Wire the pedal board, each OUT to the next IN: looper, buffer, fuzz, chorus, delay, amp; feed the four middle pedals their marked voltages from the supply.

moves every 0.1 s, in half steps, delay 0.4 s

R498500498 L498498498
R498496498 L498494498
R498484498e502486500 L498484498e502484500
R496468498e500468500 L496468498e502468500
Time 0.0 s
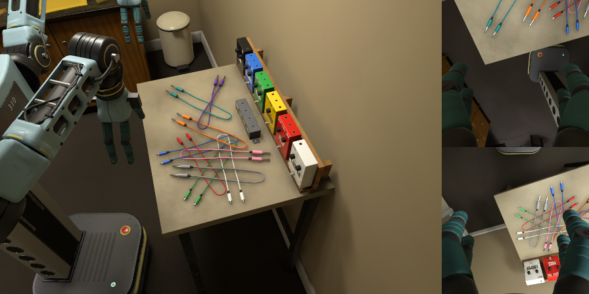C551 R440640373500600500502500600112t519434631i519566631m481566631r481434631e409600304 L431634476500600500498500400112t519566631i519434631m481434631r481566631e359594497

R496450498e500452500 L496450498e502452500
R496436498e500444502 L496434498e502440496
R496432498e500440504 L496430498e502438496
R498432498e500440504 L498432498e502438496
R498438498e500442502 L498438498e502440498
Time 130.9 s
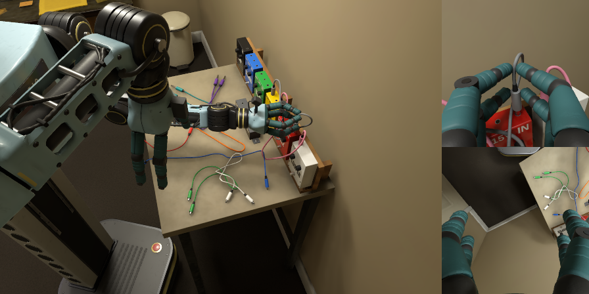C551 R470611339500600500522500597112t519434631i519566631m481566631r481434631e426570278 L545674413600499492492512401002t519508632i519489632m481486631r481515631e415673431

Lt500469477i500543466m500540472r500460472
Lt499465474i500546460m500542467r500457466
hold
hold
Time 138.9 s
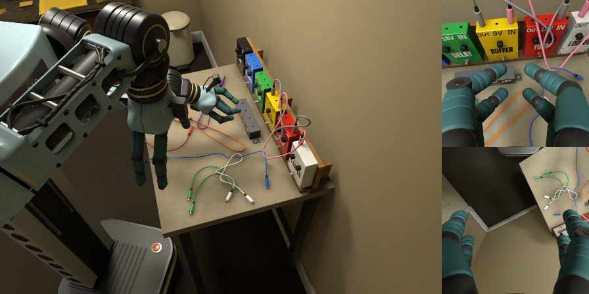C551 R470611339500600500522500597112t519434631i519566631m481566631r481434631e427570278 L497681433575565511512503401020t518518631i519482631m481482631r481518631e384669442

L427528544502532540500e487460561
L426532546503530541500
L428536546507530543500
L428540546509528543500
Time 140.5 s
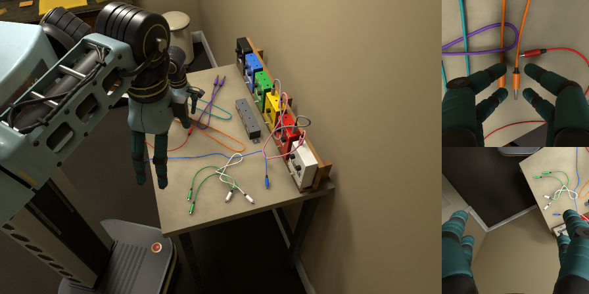C551 R471611339500600500522500597112t519434631i519566631m481566631r481434631e427570278 L459707455504600498456500410020t518518631i519482631m481482631r481518631e381653468

L495532506492498485500
L493542507488498479500
L493544507489500477500
L496536504492500481500
L498526504
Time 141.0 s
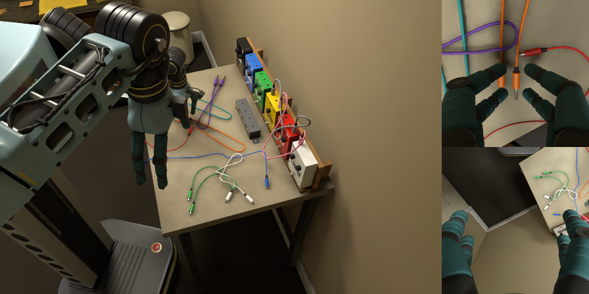C551 R471611339500600500522500597112t519434631i519566631m481566631r481434631e427570278 L459709455506600497456500410020t518518631i519482631m481482631r481518631e379653467

L501518508
L506512515e505496507
L509508523m500498501
L511504527
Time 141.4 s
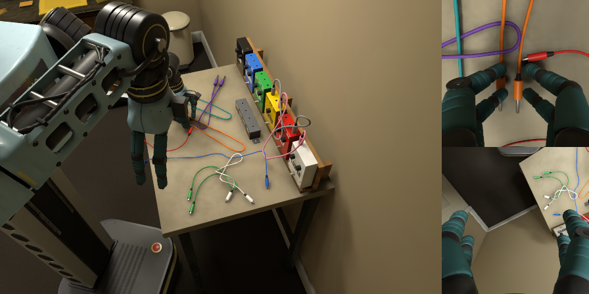C551 R470610339500600500522500597112t519434631i519566631m481566631r481434631e427570278 L459715456517598492456500410020t518518631i519482631m481483631r481518631e373653463

L509500525m500499500
L506496517
L503486506
L498474496
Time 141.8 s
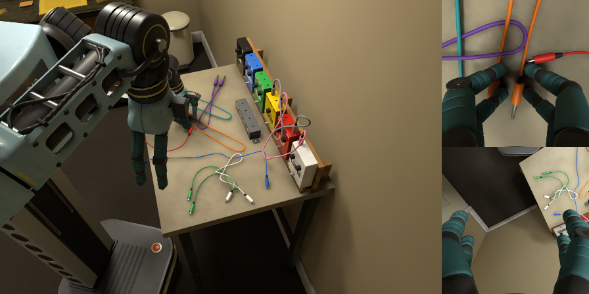C551 R471611339500600500522500597112t519434631i519566631m481566631r481434631e427570278 L460717458518598491456500410020t518518631i519482631m481483631r481518631e374652464

L494462485505500509500
L493456477510500519500
L494456479511500523500
L496462485511500523500
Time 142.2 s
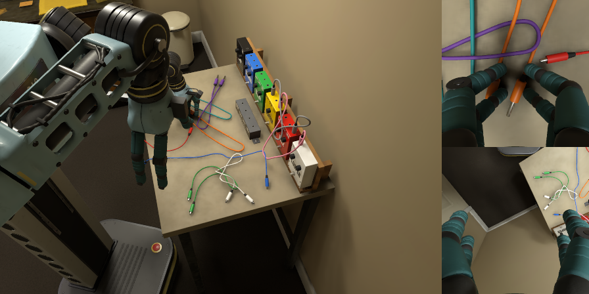C551 R471611339500600500522500597112t519434631i519566631m481566631r481434631e427570278 L461716461518598491456500410020t518518631i519482631m481482631r481518631e375652465

L497474492
hold
L496492498502500504500
hold
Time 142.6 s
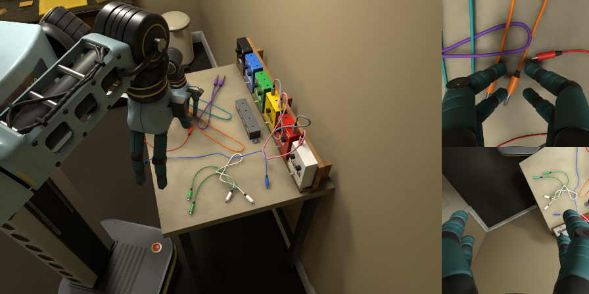C551 R470611339500600500522500597112t519434631i519566631m481566631r481434631e427570278 L460710458509599496456500410020t518518631i519482631m481482631r481518631e380652468

hold
hold
L500504498500512500500
L500508498500524500500
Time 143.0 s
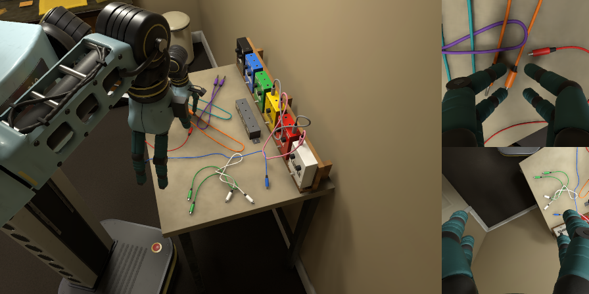C551 R471611339500600500522500597112t519434631i519566631m481566631r481434631e427570278 L460708458504600498456500410020t518518631i519482631m481482631r481518631e382652469

L500516500500536500500
L502522500500540498500
L502528500500540498500
L502534498500536498500
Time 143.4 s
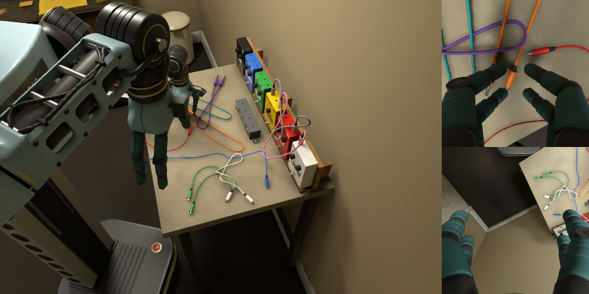C551 R471611339500600500522500597112t519434631i519566631m481566631r481434631e427570278 L460708458503600498452500412020t518518631i519482631m481482631r481518631e382651470

L500536498500528500500
L498534500
L498530500
L498524500
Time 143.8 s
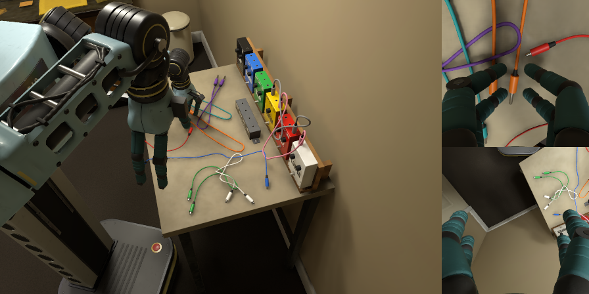C551 R471611339500600500522500597112t519434631i519566631m481566631r481434631e427570278 L461713458503600497434500425020t518518631i519482631m481482631r481518631e384649472

L498514498
hold
hold
Lt500495500i500505500m500505500r500495500
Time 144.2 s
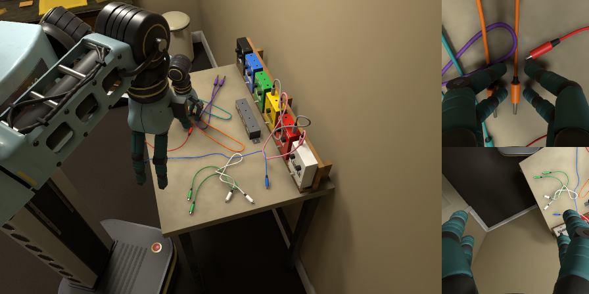C551 R471611339500600500522500597112t519434631i519566631m481566631r481434631e427570278 L461718458503600497429500429020t518518631i519482631m481482631r481518631e385650472

hold
Lt500495500i500505500
Lt500495500i500505500m500505500r500495500
Lt500495500i500505500m500505500r500495500
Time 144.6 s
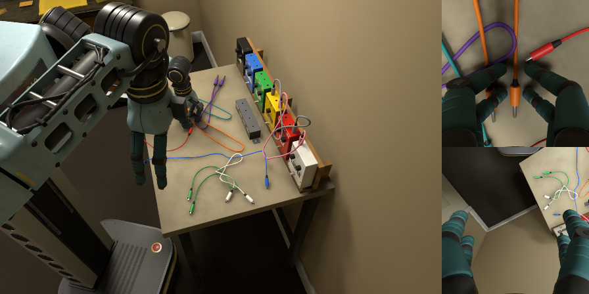C551 R470611339500600500522500597112t519434631i519566631m481566631r481434631e427570278 L461718458503600497429500429018t518517631i519482631m481482631r481518631e385650472

Lt500495500i500505500m500505500r500495500
Lt500495500i500505500m500499500r500499500
Lt500494500i500505500
Lt500494500i500506500
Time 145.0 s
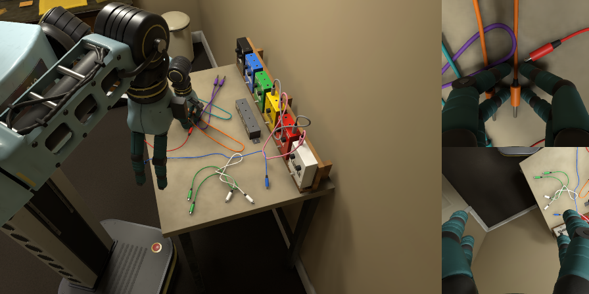C551 R470611339500600500522500597112t519434631i519566631m481566631r481434631e427570278 L461718458503600497429500429005t518510631i519489631m481487631r481514631e385650472

Lt500493499i500507499
Lt500496498i500504498m500501499r500498499
Lt500491496i500511495m500509497r500491497
Lt500487494i500517492m500515495r500485495
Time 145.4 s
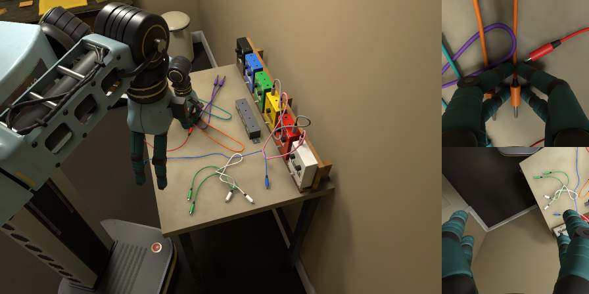C551 R470611339500600500522500597112t519434631i519566631m481566631r481434631e427570278 L461718458503600497429500429000t518507633i519491632m481486631r481514631e385650472

Lt500485493i500521490m500518493r500482493
Lr500483493
hold
L498500502t500484492i500523488m500519491r500481491
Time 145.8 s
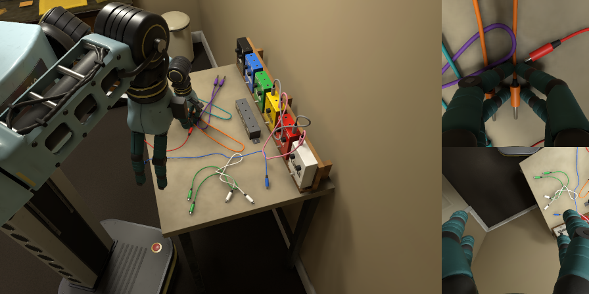C551 R470611339500600500522500597112t519434631i519566631m481566631r481434631e427570278 L461718458503600497429500430000t518506633i519491632m481488631r481513631e385650472

L500486502496496496500t500482490i500526485m500522489r500478489
L500468502493490491500
L504442500486482484500
L506424499480474478500t500482490
L515410496477470471500e452500479
L523404493478468467500
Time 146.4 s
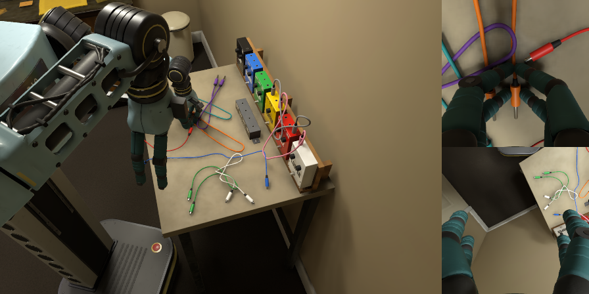C551 R471611339500600500522500597112t519434631i519566631m481566631r481434631e427570278 L461717458504600496430500429000t518506632i519491632m481488631r481512631e384650472

L534400486478468463500
L544402483478468461500
L555406476476472459500
L564410471477474457500
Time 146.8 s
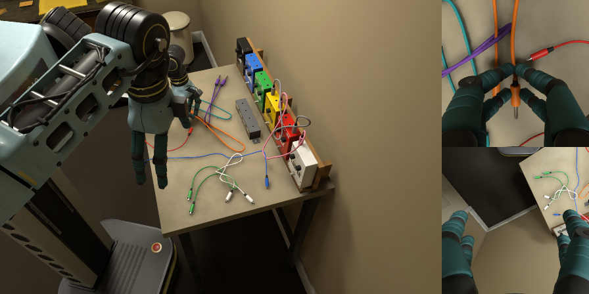C551 R470611339500600500522500597112t519434631i519566631m481566631r481434631e427570278 L463706458517598487440500420000t518506632i519491632m481488631r481512631e376650469

L572416466479478455500
L579422461479480453500
L585428457481482452500
L589436456481484450500
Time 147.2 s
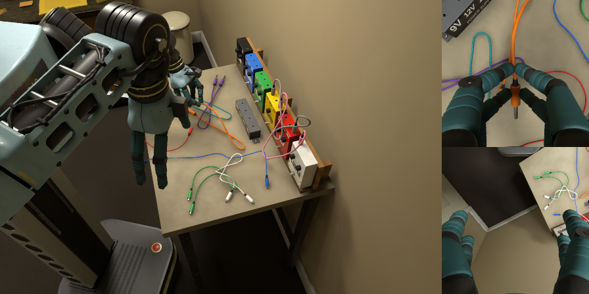C551 R471611339500600500522500597112t519434631i519566631m481566631r481434631e427570278 L471691455539590481454501411000t518506632i519491632m481488631r481512631e374654463

L594444454483486450500
L598450455484488448500
L600458453486488448500
L602464453486486448500
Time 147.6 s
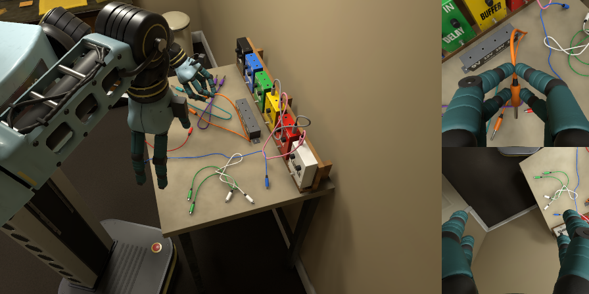C551 R471611339500600500522500597112t519434631i519566631m481566631r481434631e427570278 L484679449562575477464501407000t518506632i519491632m481488631r481512631e377660457

L604470451488486446500
L604478453490486447500
L606486454490484447500
L606492455492484447500
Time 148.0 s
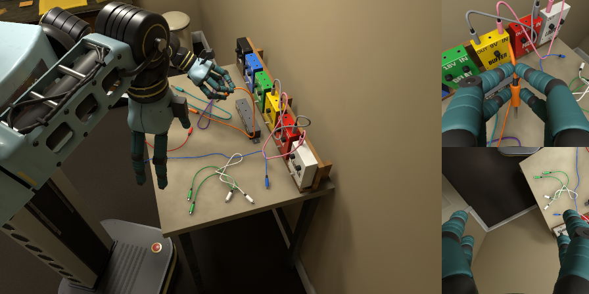C551 R471611339500600500522500597112t519434631i519566631m481566631r481434631e427570278 L501671442581553477471501404000t518506632i519491632m481488631r481512631e385667449

L608500456492484449500
L605508459494484449500
L594514468495484455500
L577518478498486464500
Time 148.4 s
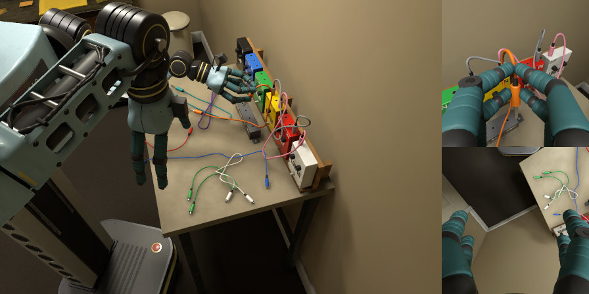C551 R471611339500600500522500597112t519434631i519566631m481566631r481434631e427570278 L518667435594527481480502402000t518506632i519491632m481489631r481512631e394672438

L549514489499490476500
hold
hold
hold
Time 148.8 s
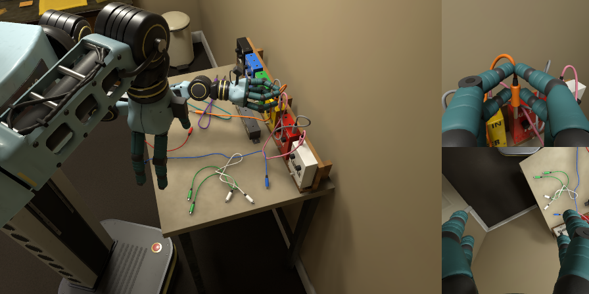C551 R471611339500600500522500597112t519434631i519566631m481566631r481434631e426570278 L535667430599500489489502401000t518506632i519491632m481489631r481512631e405673436

hold
L500500498
hold
hold
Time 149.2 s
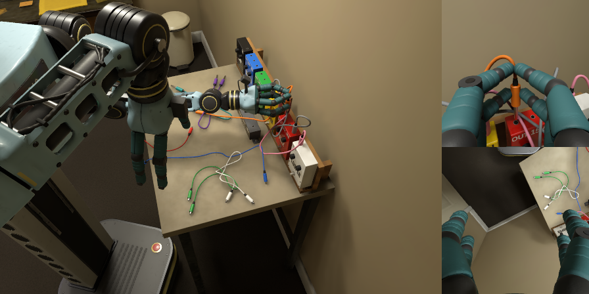C551 R470611339500600500522500597112t519434631i519566631m481566631r481434631e426570278 L540669429599493492492503400000t518506632i519491632m481489631r481512631e408673437

hold
L498506500500500496500t500479488i500530481m500526485r500473485
L498512500501500494500t500473482i500539471m500535476r500464476
L498518502501500494500t500472481i500540469m500536475r500463474
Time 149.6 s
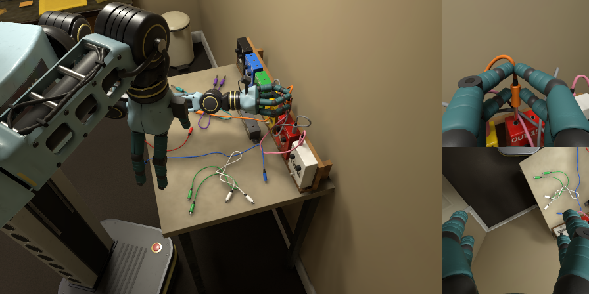C551 R470611339500600500522500597112t519434631i519566631m481566631r481434631e426570278 L540669429599493492492503400000t518506632i519491632m481489631r481512631e409673437

L498520502i500541469
L498524502m500536475
L500526500
L500528498
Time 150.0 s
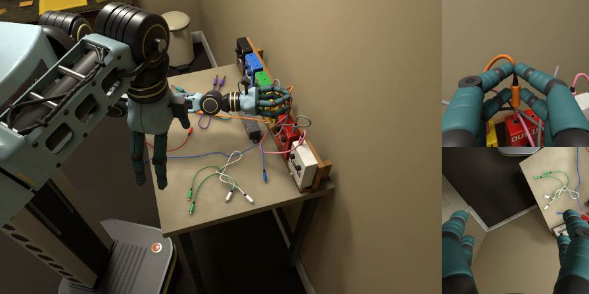C551 R470611339500600500522500597112t519434631i519566631m481566631r481434631e426570278 L540671429599491492492503400000t518506632i519491632m481489630r481512631e409672440

L502528500
L502532500
L504534500
L504530500
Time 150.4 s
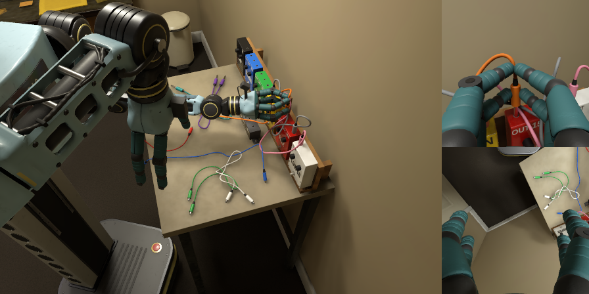C551 R470611339500600500522500597112t519434631i519566631m481566631r481434631e426570278 L540674429599490492492503400000t518506632i519491632m481489630r481512631e410671442

L502528500
L504524500
L502522500
L502518500
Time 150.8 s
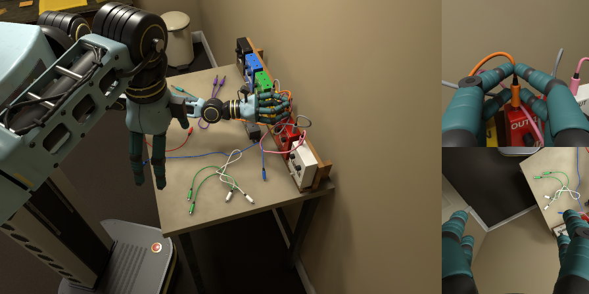C551 R470610338500600500522500597112t519434631i519566631m481566631r481434631e427570278 L540678429599489492492503400000t518506632i519491632m481489630r481512631e411670444

hold
hold
hold
hold
